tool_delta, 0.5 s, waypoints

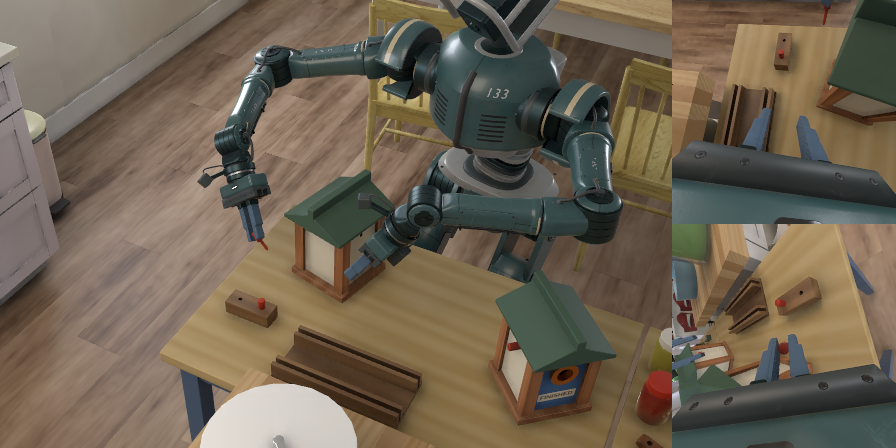R -155 1173 1361, 26 68 -68, -67 64 39, 13. L 57 1113 1197, -55 83 11, 50 22 84, 38. Base. Camera 1304, 1 64 77, 100 -1 0

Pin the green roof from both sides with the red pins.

R424492454542506553487 L600461653504519462500 B500500500
